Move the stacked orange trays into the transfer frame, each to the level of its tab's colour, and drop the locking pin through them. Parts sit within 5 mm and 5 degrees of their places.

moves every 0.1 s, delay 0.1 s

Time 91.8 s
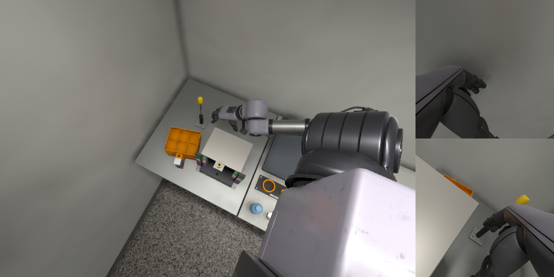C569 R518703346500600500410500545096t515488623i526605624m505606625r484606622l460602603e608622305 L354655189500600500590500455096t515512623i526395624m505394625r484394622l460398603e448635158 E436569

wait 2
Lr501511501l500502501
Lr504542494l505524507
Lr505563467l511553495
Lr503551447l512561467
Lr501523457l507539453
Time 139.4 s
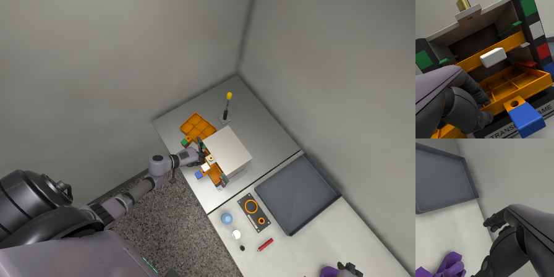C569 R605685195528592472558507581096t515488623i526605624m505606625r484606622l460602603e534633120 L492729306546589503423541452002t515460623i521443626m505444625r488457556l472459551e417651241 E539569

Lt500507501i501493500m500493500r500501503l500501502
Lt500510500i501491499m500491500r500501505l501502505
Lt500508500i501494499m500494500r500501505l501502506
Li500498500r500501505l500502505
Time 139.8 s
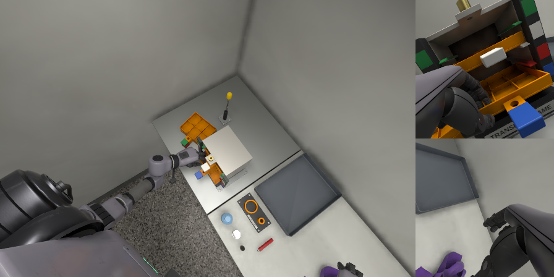C569 R605685195528592472558507581096t515488623i526605624m505606625r484606622l460602603e534633120 L492729306546589503423541452017t515468624i522436625m505437625r488458560l473461554e417651241 E539569

Lr500501505l500501504
Lr500502504
hold
hold
hold
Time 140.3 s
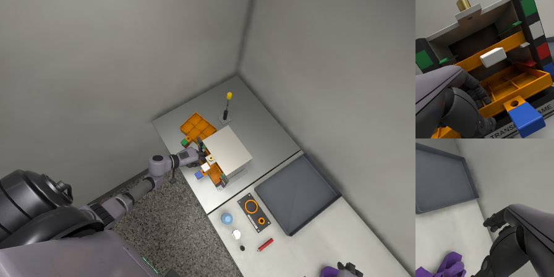C569 R605685195528592472558507581096t515488623i526605624m505606625r484606622l460602603e534633120 L492729306546589503423541452020t515471624i522435625m505436625r489460566l473462559e417651241 E539569

hold
L499498500
L499496500
L497490498
L494486495502499500500
L484490487506497500500
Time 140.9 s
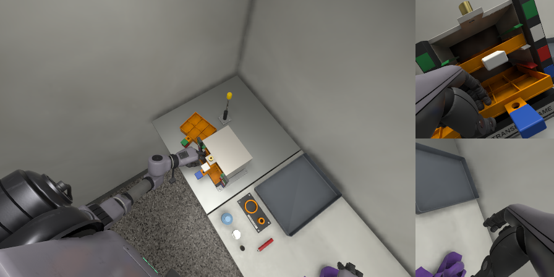C569 R605685195528592472558507581096t515488623i526605624m505606625r484606622l460602603e534633120 L491727306546589503423541452020t515471624i522435625m505436625r489460566l473462559e416651240 E539569

L473496478511495499500
L466501470514493498500
L465504468514493497500
L477508471511494498500
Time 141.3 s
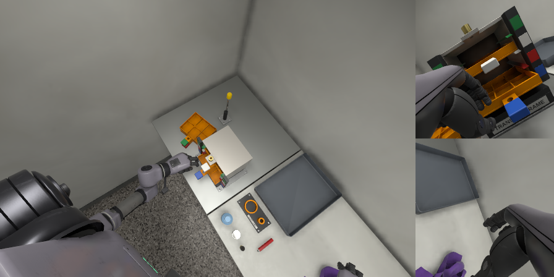C569 R605685195528592472558507581096t515488623i526605624m505606625r484606622l460602603e534632120 L481724298547587517426549453020t515471624i522435625m505436625r489460566l473462559e409646226 E539569

L490511475508496499500
L504514478
L513514482502499500500
L518511490
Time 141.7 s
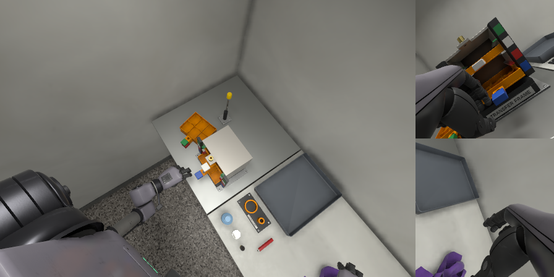C569 R605685195528592472558507581096t515488623i526605624m505606625r484606622l460602603e534633120 L476728287547583530430556455020t515471624i522435625m505436625r489460566l473462559e412644217 E539569

L517507497
L516503505
L516501509m500500501
L515500510
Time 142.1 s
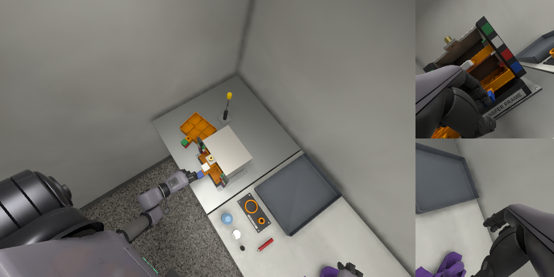C569 R605685195528592472558507581096t515488623i526605624m505606625r484606622l460602603e534633120 L483731286547583531431556455020t515471624i522435625m505436625r489460566l473462559e418646216 E539569

L514500509
L511500507
L508500505m500499500
L499500500
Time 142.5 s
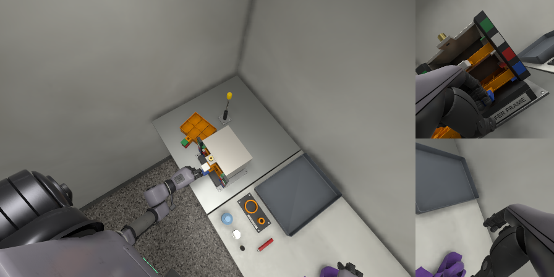C569 R605685195528592472558507581096t515488623i526605624m505606625r484606622l460602603e534633120 L488731289547583531431556455020t515471624i522435625m505436625r489460566l473462559e422648219 E539569

L492500495
L487500492
L487500491
L491500494
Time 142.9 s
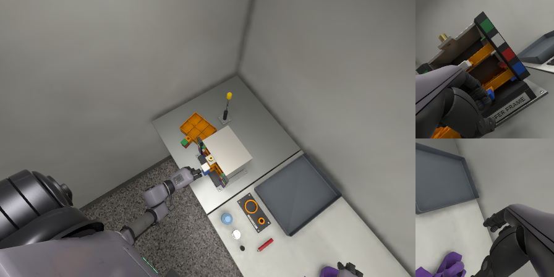C569 R605685195528592472558507581096t515488623i526605624m505606625r484606622l460602603e534633120 L486731288547583531431556455020t515471624i522435625m505435625r489460566l473462559e421647218 E539569

hold
hold
hold
L495499506499500500500t500502500i500498500m500498500
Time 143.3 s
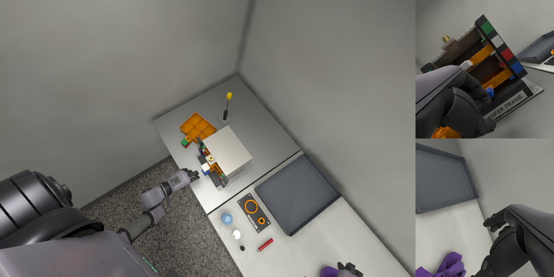C569 R605685195528592472558507581096t515488623i526605624m505606625r484606622l460602603e534633120 L484731286547583531431556455020t515471624i522435625m505435625r489460566l473462559e419646217 E539569

L490497513498499501500t500506500i501495500m500494500
L483495524497499502500t500507500i501494500m500494500
L480493533495499503500
L481492543494498504500t500502500m500498500
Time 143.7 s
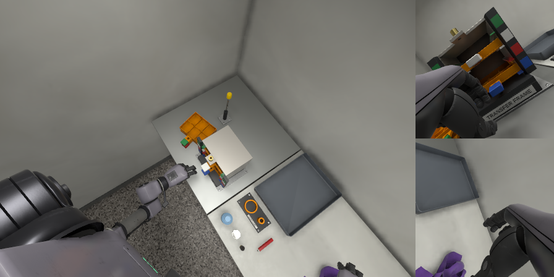C569 R605685195528592472558507581096t515488623i526605624m505606625r484606622l460602603e534632120 L479730293545585528430553452032t515477624i523430625m505430625r489460566l473462559e415646220 E539569

L485492549494497505500i500499500
L490493550494497505500
L492493550494497504500
L493495552494496504500
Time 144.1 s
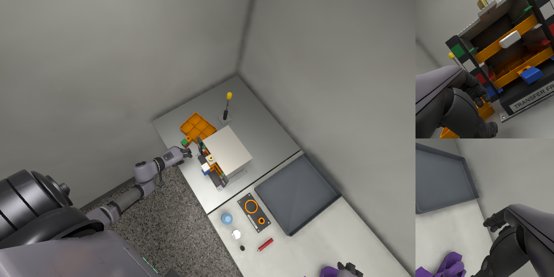C569 R605685195528592472558507581096t515488623i526605624m505606625r484606622l460602603e534632120 L473727313538590522429544445034t515478624i523429625m505429625r489460566l473462559e408647233 E539569

L494498551494495504500
L495500552494494503500
L494503551493493503500
L494507548493493503500
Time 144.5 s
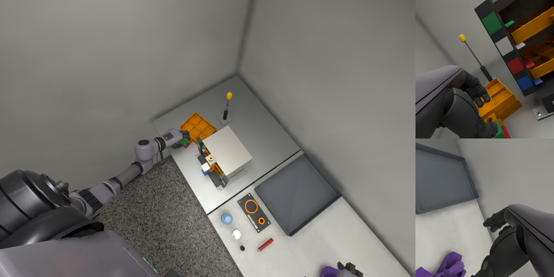C569 R605685195528592472558507581096t515488623i526605624m505606625r484606622l460602603e534632120 L470727334533593516431535437034t515478624i523429625m505429625r489460566l473462559e408648251 E539569

L494509544493494503500
L496508533495496503500
L497506522497497502500
L499504510
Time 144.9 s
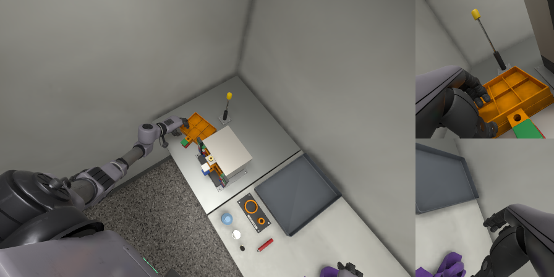C569 R605685195528592472558507581096t515488623i526605624m505606625r484606622l460602603e534633120 L468730351528595510435527429034t515478624i523429625m505429625r489460566l473462559e414648267 E539569

hold
L500501499500500501500
hold
L500500500
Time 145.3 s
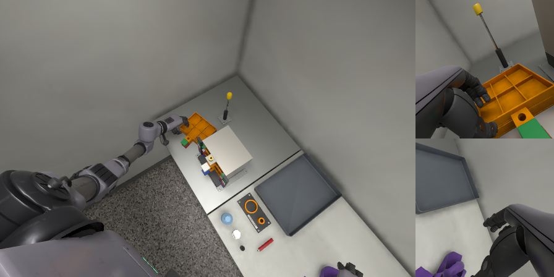C569 R605685195528592472558507581096t515488623i526605624m505606625r484606622l460602603e534633120 L468731352527596509435525428034t515478624i523429625m505429625r489460566l473462559e416648270 E539569

Lt500499500i500502500m500502500
L500504500t500495500i500505500m500505500
L501509500m500505500
L501514500t500496500i500505500m500505500
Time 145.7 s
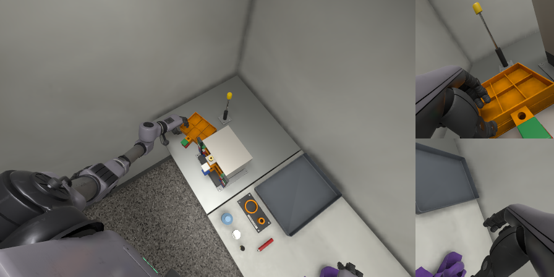C569 R605685195528592472558507581096t515488623i526605624m505606625r484606622l460602603e534633120 L467732352527596509435525428028t515475624i522432625m505432625r489460566l473462559e417648270 E539569

L500515500t500496500i500505500m500505500
L500513500i500505500m500505500
L500510500t500496500i500505500m500505500
L500506500t500496500i500505500m500505500
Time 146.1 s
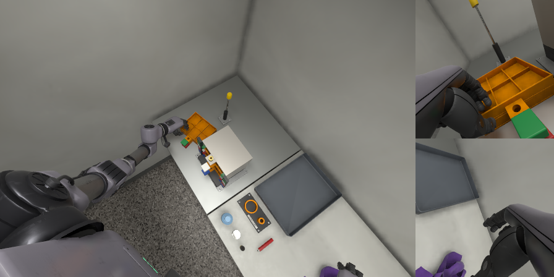C569 R605685195528592472558507581096t515488623i526605624m505606625r484606622l460602603e534633120 L468738352528596509435526428018t515471624i522438625m505438625r489460566l473462559e423648272 E539569

L499503500t500496500i500505500m500505500
Lt500496500i499505500m500506500
Lt500496500i499506500m500506500
Lt500496500i499506500m500506500
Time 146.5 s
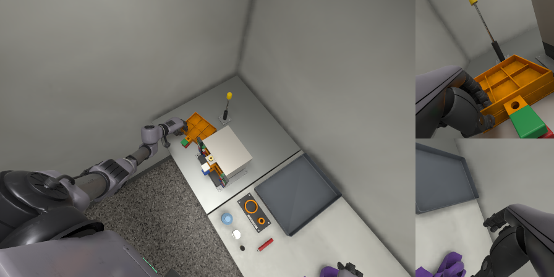C569 R605685195528592472558507581096t515488623i526605624m505606625r484606622l460602603e534633120 L468739352527596509435526428007t515466624i521444626m505444626r489460566l473462559e424648273 E539569

Lt500496500
Lt500496500
Lt501494498i500504498m500504498
Lt502484494i499510496m500509495r500499498l500500498
Lt503474488i499515493m500514492r500500497
Lt504472487i499515493m500514492r500500497l500500497
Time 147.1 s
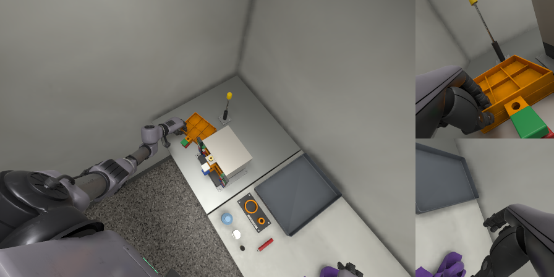C569 R605685195528592472558507581096t515488623i526605624m505606625r484606622l460602603e534633120 L468739352527596509435525428000t515462624i521448625m505449626r489460565l473462559e424648273 E539569

L500499500501500499500i499516493m500514492r500500497
L500495500502500498500r500500497l500500498
L500490500503500497500l500500498
L499483499506500495500r500499497l500500498
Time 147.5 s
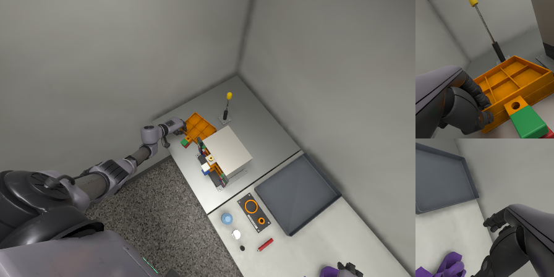C569 R605685195528592472558507581096t515488623i526605624m505606625r484606622l460602603e534633120 L468738352529595511436527428000t515461624i521449625m505449625r489460561l473462556e424649273 E539569

L498480498507500494500
L499482498506500494500r500499497l500499498
L500486500505500495500
L500491501
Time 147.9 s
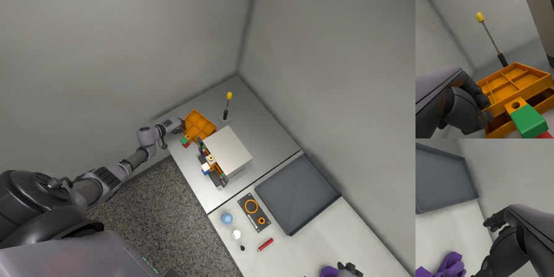C569 R605685195528592472558507581096t515488623i526605624m505606625r484606622l460602603e534632120 L467731352535592518438537431000t515461624i521448626m505450625r488459558l473462554e418649267 E539569

Lr500499499l500499498
hold
L501500500
hold
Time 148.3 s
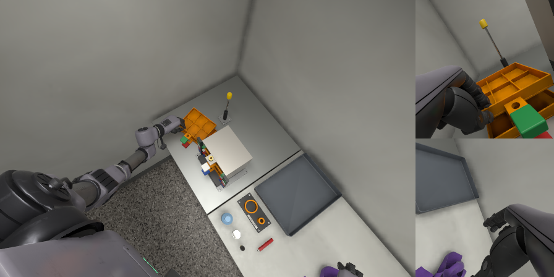C569 R605685195528592472558507581096t515488623i526605624m505606625r484606622l460602603e534632120 L467729352537591521439540432000t515461624i521448626m505450625r488458556l472461551e417649266 E539569

hold
L495497499500500499500
L488494496
L478489491500501499500
